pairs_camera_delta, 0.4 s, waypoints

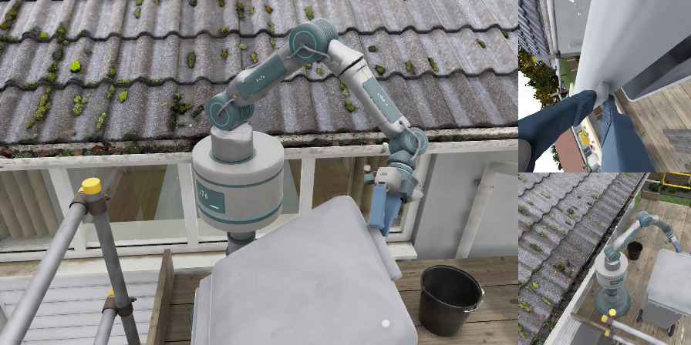R 298 142 983, -38 87 -32, 66 50 57, 15. Camera 1775, -1 -85 -52

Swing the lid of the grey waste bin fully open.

position x=-72 y=-74 z=-53 rotation rx=+0.9 ry=+7.6 rz=-6.3 grip=-15
